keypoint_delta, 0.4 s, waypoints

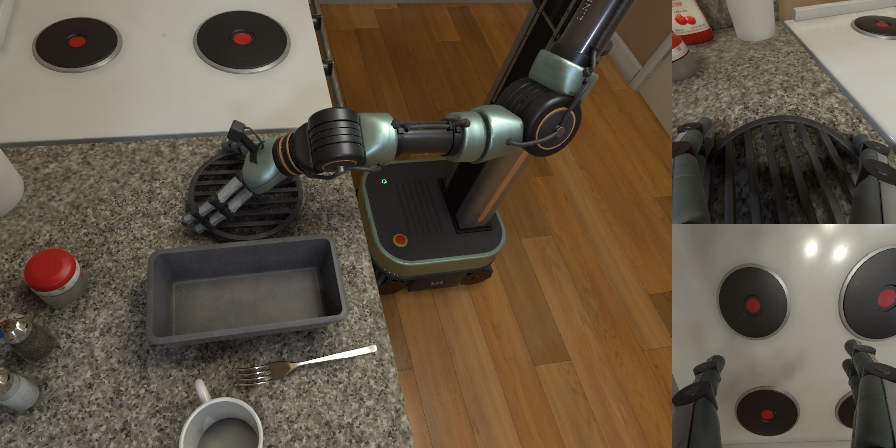R -214 497 1034, 0 100 0, 17 0 -99, 126, tips 0 -75 146, 12 74 147, -12 74 147. L -131 626 456, -78 62 10, 17 7 98, 126, tips 0 84 140, 12 -83 142, -12 -84 141. Camera 1558, 9 84 53, 99 -11 0

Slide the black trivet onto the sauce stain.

R500499499500500501500500501 L531501491503502501501503501t500499500i500500500m500505502
